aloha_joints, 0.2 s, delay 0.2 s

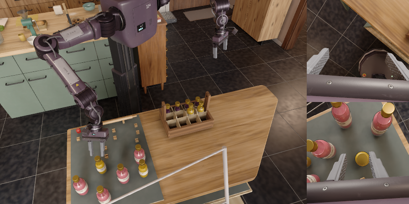R joints 80 103 -110 101 -39 -26 -43, 356 -630 176, 29 -41 -87, -82 -57 -1, 42. L joints 116 65 -123 111 -70 0 -47, 473 312 283, 17 0 -99, -3 -100 0, 110. Torso joints 891. Base. Camera 947 -859 1070, -48 52 -71, 77 64 -5
[2.019, 1.128, -2.149, 1.942, -1.220, -0.004, -0.825, 1.00, 1.388, 1.794, -1.924, 1.764, -0.686, -0.457, -0.752, 0.38, 0.891, 0.000, 0.000, 0.000]

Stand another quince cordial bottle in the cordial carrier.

[2.019, 1.128, -2.149, 1.942, -1.220, -0.005, -0.825, 1.00, 1.381, 1.805, -1.922, 1.752, -0.680, -0.449, -0.755, 0.38, 0.891, 0.000, 0.000, 0.000]
